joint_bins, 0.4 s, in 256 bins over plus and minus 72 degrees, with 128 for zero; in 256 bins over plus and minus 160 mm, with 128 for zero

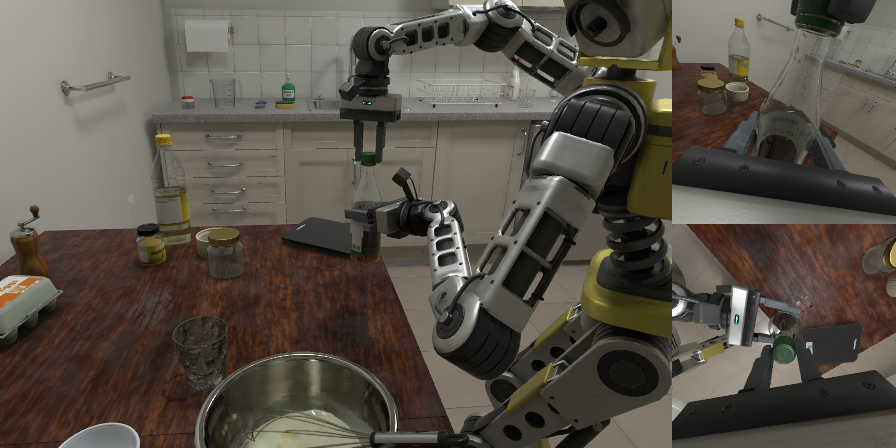R joints 123 -14 -117 61 -44 79 139, 439 114 1040, 0 0 -100, 97 23 0, 30. L joints 12 42 -50 131 -31 -52 -114, 451 110 921, 95 -25 -17, -26 -97 0, 64. Torso joints 385. Camera -11 911 1261, 51 -77 -38, -83 -56 1

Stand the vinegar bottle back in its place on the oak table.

130 127 126 128 130 127 143 56 128 128 128 128 128 128 128 126 128
